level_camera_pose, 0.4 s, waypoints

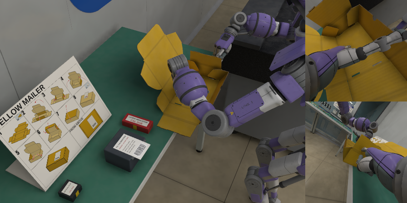R 320 972 1300, -20 95 -25, -60 -32 -74, 0, tips 26 84 87, 22 142 99, 5 40 64, -10 38 58. L 126 1002 1058, -10 94 -31, -36 -33 -87, 96, tips 122 -1 31, 27 -146 94, 4 -161 91, -18 -149 93. Base. Camera 1821, 0 69 72, 100 1 0
R580743575480595475440468426000t500500500i500500500m500500500r500500500 L531750514490594469464467413096t500500500i500500500m500500500r500500500 B500500500

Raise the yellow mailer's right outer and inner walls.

R590744588482595475445469423000i513505491 L532753513488592462462460417096i501499497m508508511r500506507
